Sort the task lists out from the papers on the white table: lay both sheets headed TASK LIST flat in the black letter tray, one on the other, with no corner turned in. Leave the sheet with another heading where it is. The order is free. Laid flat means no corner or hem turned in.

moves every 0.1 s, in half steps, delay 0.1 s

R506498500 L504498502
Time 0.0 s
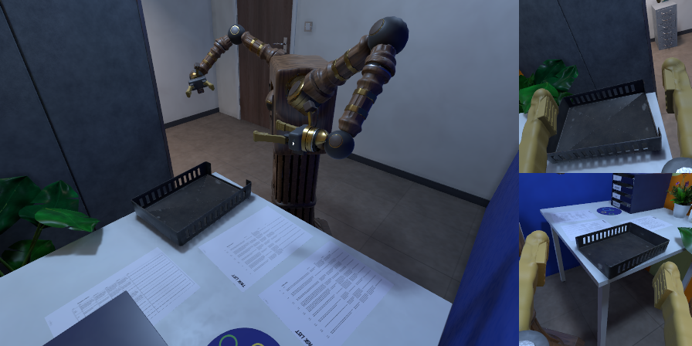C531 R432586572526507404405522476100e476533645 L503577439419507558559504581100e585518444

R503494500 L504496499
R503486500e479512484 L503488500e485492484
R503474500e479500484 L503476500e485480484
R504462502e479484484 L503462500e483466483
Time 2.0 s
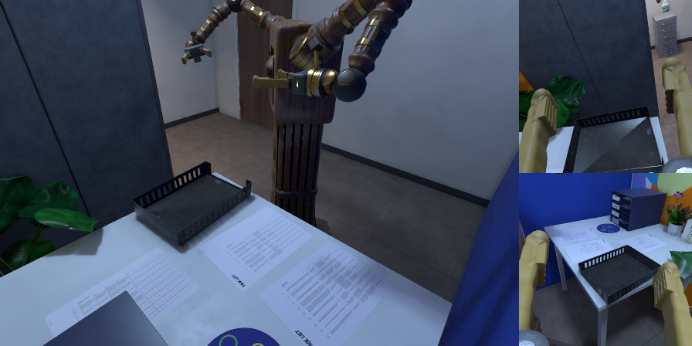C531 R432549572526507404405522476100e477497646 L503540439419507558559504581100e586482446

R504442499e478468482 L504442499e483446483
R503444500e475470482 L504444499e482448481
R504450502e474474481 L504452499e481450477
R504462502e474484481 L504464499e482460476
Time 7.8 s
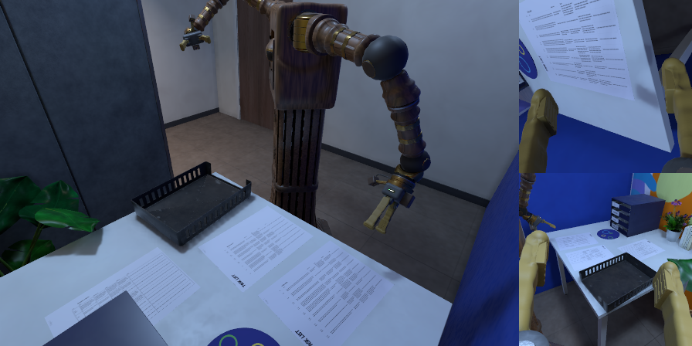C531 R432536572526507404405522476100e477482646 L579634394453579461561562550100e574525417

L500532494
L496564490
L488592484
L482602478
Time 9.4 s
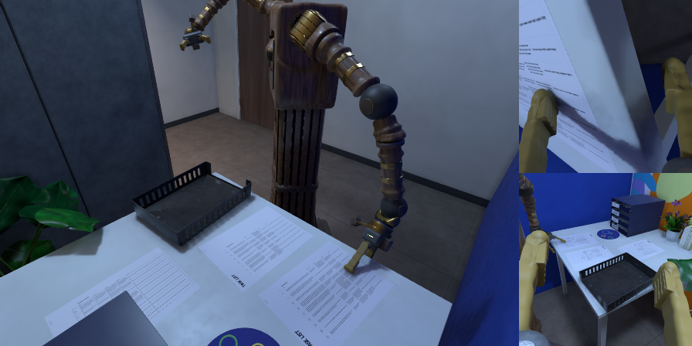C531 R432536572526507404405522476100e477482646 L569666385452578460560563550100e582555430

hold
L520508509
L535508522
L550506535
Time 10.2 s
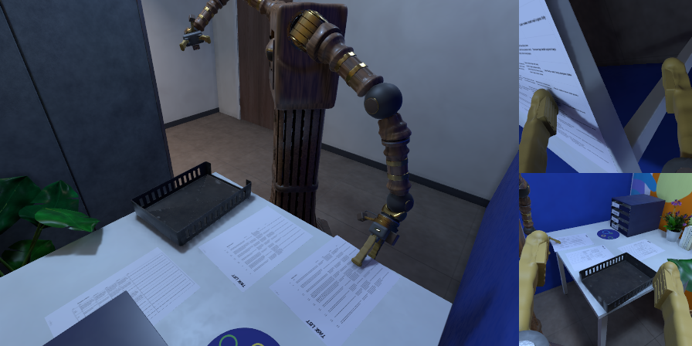C531 R432536572526507404405522476100e477482646 L577666392452578460560563550100e586555432

L550506535500500500500
L535492522493500507500
L515476505484500518485
L499462490477498528500
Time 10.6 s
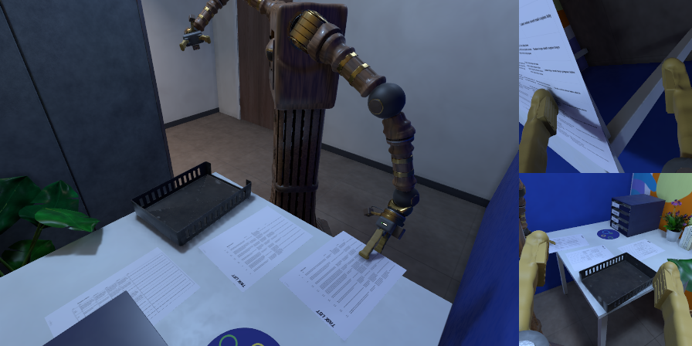C531 R432536572526507404405522476100e477482646 L583666398450576459559565549100e589556436

L492454486472498535464
L490452484471500536500
L490454484471500533500
L495468489480500525500
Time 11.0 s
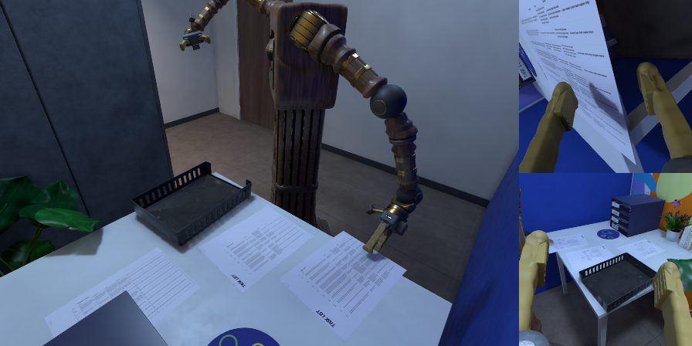C531 R432536572526507404405522476100e477482646 L582658396438560449546580538060e593558440

L499482493487500515500
hold
L504500496497500503460
L504504496499500501460
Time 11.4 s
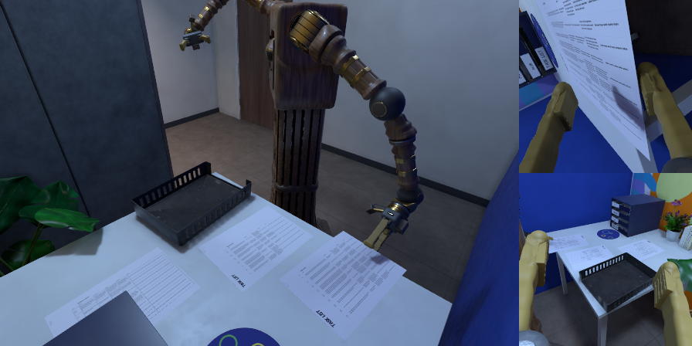C531 R432536572526507404405522476100e477482646 L581655395434550445539586532060e594560443

L504504496500500500460
L506504497500500500460
L506504497500500500473
hold
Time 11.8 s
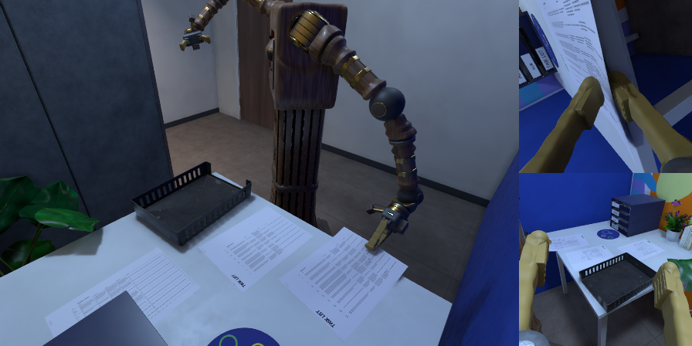C531 R432536572526507404405522476100e477482646 L581655395434550445539586532001e594560443

hold
hold
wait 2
L502468493504500496500
L496432487510500488500e494370415
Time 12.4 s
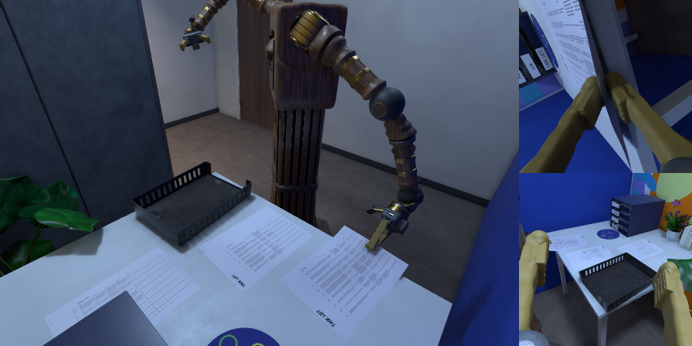C531 R432536572526507404405522476100e477482646 L581655395434550445539586532001e594560443

L489396483516500479500
L478382482522502476500
L471384481522502476500
L465394478522502476500e322372385
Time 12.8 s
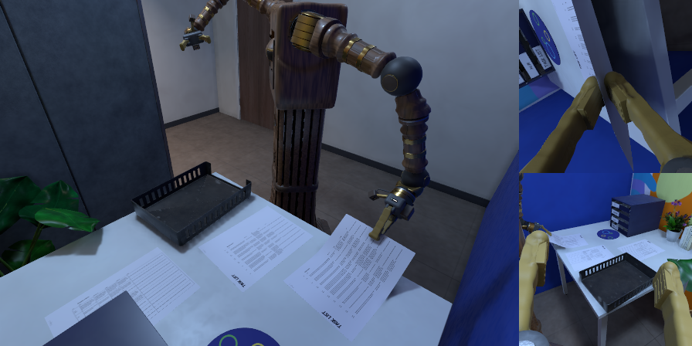C531 R432536572526507404405522476100e477482646 L579638391440562449548579539001e592538429

L465408475520500478500e269430400
L465426478520498481500e233492429
L465432478519498482500e224548462
L458426471515500483500
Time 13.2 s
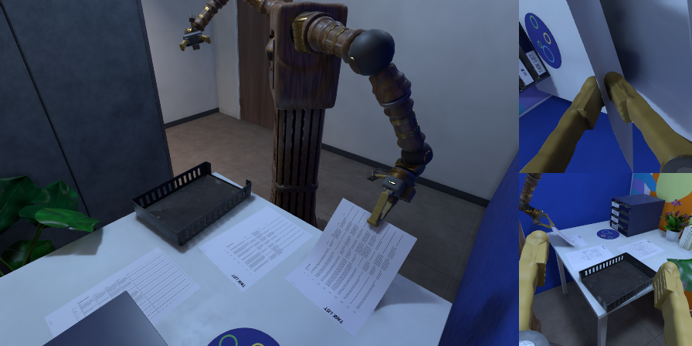C531 R432536572525507404405522477100e477482646 L573622388449575457557567548001e564522414

L447410456512502486500
L433394442507502487500
L422386433506502492500
L418386429503502494500
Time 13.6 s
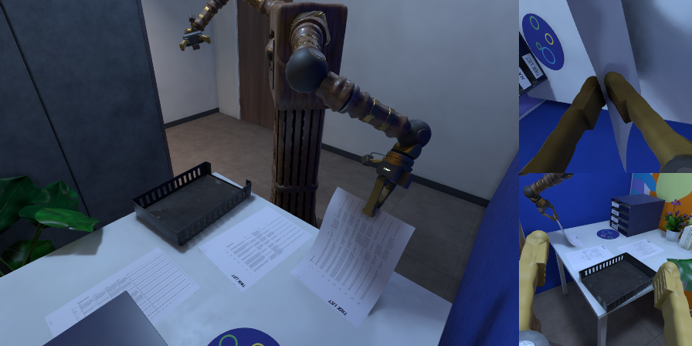C531 R432536572525507404405522477100e477482646 L565608382457583464563556553001e530531413

L414388427503500497500
L410394429503500497500
L404398434e400460543
L395406451500498503500e398432547
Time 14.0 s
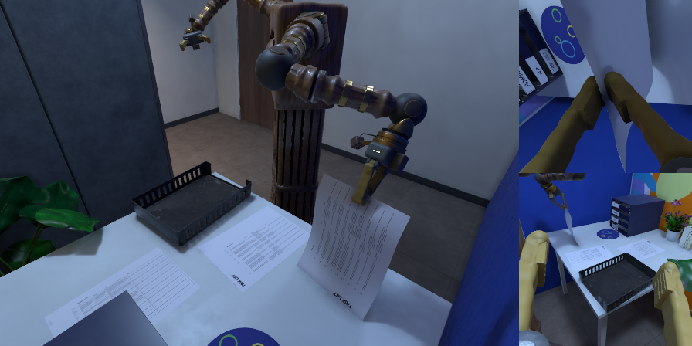C531 R432536572525507404405522477100e477482646 L552591371460585466565552555001e513531418

L386414476e393428558
L378424506497494506500
L375436531496494504500e378432595
L373448546496494504500e374436612
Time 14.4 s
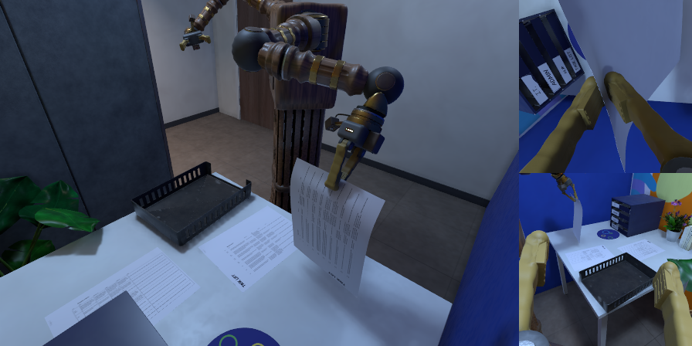C531 R432536571526507404405522476100e477482646 L533578368460584465564554556001e500521425

L374456556497494506500
L375464564498494504500e391442635
L374476568498494504500e406424642
L374484571498494504500e427402644
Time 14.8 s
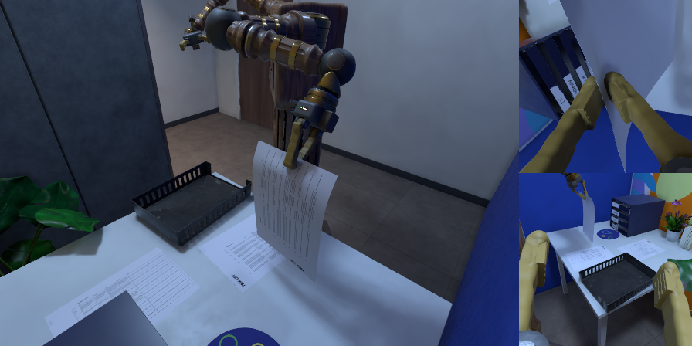C531 R432536572526507404405522476100e477482646 L512572377459583461560556557001e483511440

L374488571498494504500e447386644
L375492572497494503500e470382639
L375494572497494503500e487390631
L375496572497494503500e501398620
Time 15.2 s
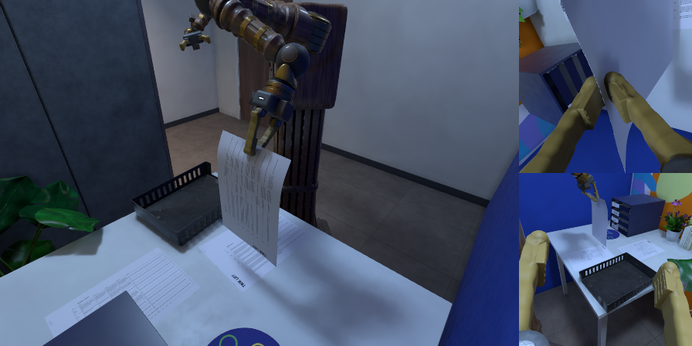C531 R432536572526507404405522476100e477482646 L491571388459581458557559558001e475494459

L375496575e513408606
L378498578500494503500e522418592
L379498579500494503500e525430578
L381498581499494501500e525444564
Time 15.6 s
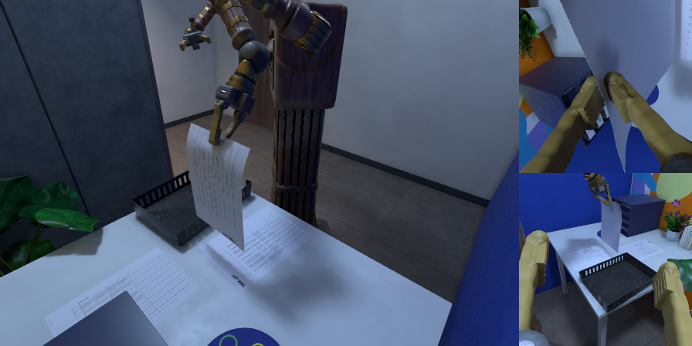C531 R432536572526507404405522476100e477482646 L470571400459580456554560559001e477477475

L381498583497496503500e521458551
L382500588499496501500e516472543
L385502591500496503500e508486540
L386502592500496503500e498502538
